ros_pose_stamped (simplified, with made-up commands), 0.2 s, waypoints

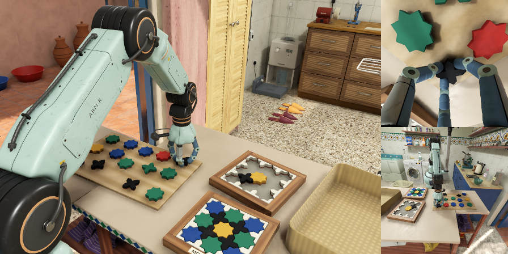R 565 17 26, 1 0 -100, 97 25 1, 25, tips 0 -12 147, 22 13 147, -21 12 147. Base. Camera -229 -378 641, 80 37 -48, 42 -91 0
pose: {position: {x: 0.5646, y: 0.0168, z: 0.0260}, orientation: {x: 0.613, y: 0.790, z: 0.003, w: 0.001}}
gripper: {position: 0.0253}
thumb: {thumb_x: 0.0000, thumb_y: -0.0116, thumb_z: 0.1466}
index: {index_x: 0.0225, index_y: 0.0132, index_z: 0.1470}
middle: {middle_x: -0.0211, middle_y: 0.0120, middle_z: 0.1471}
base: {forward: 0.0000, left: 0.0000, turn_left: 0.000}

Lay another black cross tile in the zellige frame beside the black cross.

pose: {position: {x: 0.5644, y: 0.0167, z: 0.0261}, orientation: {x: 0.613, y: 0.790, z: 0.003, w: 0.001}}
gripper: {position: 0.0217}
thumb: {thumb_x: 0.0000, thumb_y: -0.0066, thumb_z: 0.1466}
index: {index_x: 0.0212, index_y: 0.0128, index_z: 0.1466}
middle: {middle_x: -0.0203, middle_y: 0.0121, middle_z: 0.1469}
base: {forward: -0.0001, left: -0.0002, turn_left: 0.000}
